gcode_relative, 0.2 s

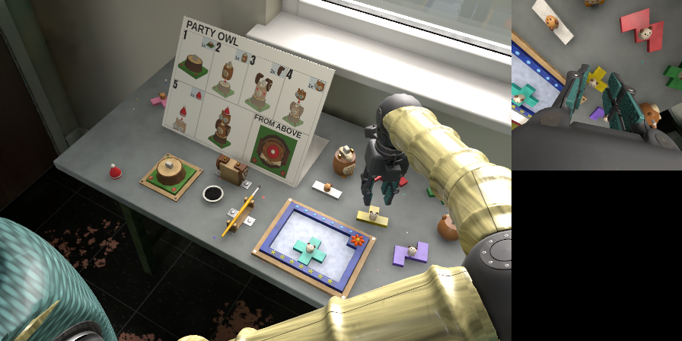R 739 -366 858, 0 -1 -100, 54 -84 0, 34. Base. Camera 33 -471 1709, 56 33 -76, 51 -86 0

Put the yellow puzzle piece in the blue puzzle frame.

G91 G1 X-1.0 Y-0.3 Z-9.9
